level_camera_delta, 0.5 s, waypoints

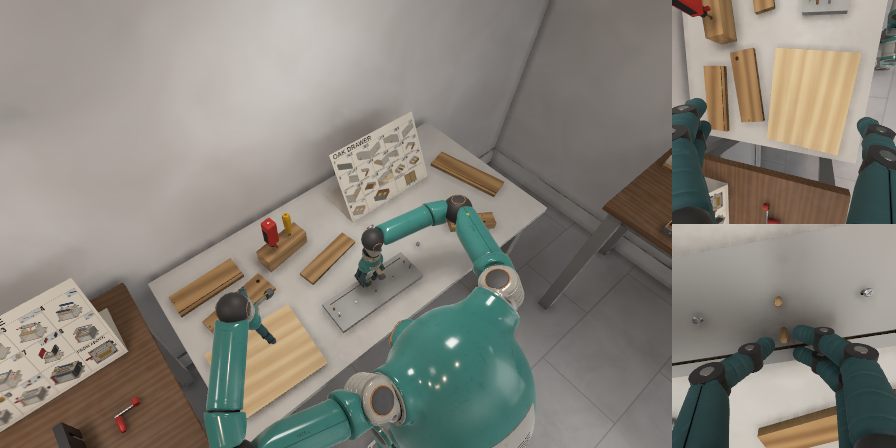R 99 1355 764, 1 100 -5, -87 -2 -50, 17, tips 0 -18 146, 12 17 146, -12 16 147. L -232 1067 492, 1 93 36, 60 28 -75, 126, tips 0 80 143, 12 -79 144, -12 -79 144. Base. Camera 1403, -1 80 60, 100 2 0

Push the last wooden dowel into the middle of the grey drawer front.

R490485488504500500501t500500500i500500500m500500500 Lt500501500i500500500m500500500 B500500500
